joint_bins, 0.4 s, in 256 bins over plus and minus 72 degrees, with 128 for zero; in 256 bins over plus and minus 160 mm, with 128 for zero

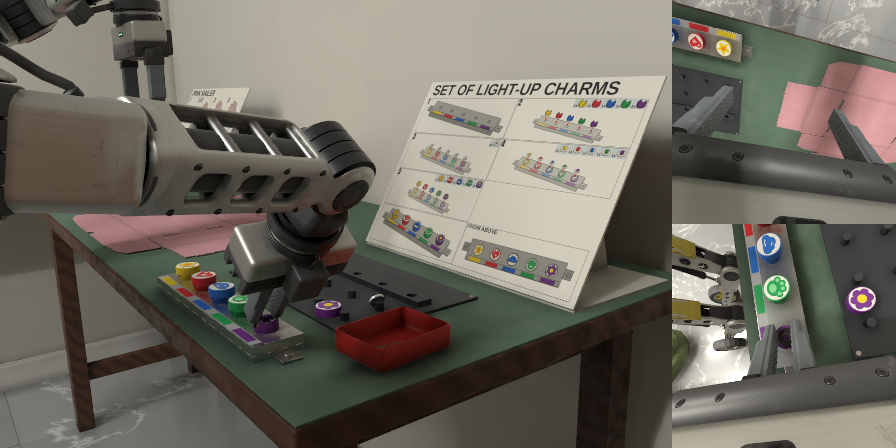R joints 76 79 -86 97 -54 71 -82, 398 -307 823, 0 64 -76, 100 0 0, 16. L joints 119 24 -92 94 -63 97 -109, 403 61 1021, 0 0 -100, 0 100 0, 110. Torso joints 294. Base. Camera 123 -877 1051, 53 82 -22, 84 -55 -3

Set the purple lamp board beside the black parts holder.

128 128 128 128 128 128 128 14 128 128 128 128 128 128 128 255 128 128 128 128
